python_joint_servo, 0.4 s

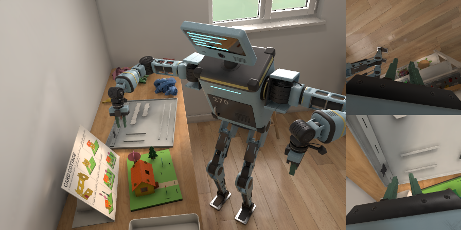R joints 116 88 -98 96 -85 71 -27, 443 -545 102, 17 12 -98, -56 83 0, 30. L joints 124 93 -97 132 -89 92 -51, 331 417 152, 0 0 -100, 100 0 0, 30. Torso joints 419. Base. Camera 1228 554 1036, -62 -54 -57, -60 79 -10
right.servo_j([2.024, 1.534, -1.717, 1.678, -1.486, 1.247, -0.470])
right.gripper.move(0.030)
left.servo_j([2.173, 1.623, -1.694, 2.300, -1.556, 1.605, -0.894])
left.gripper.move(0.030)
torso.move(0.419)
base.move(0.000, 0.000, 0.000)

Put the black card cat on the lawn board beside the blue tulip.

right.servo_j([2.019, 1.541, -1.716, 1.674, -1.498, 1.239, -0.473])
left.servo_j([2.173, 1.622, -1.694, 2.299, -1.556, 1.605, -0.894])
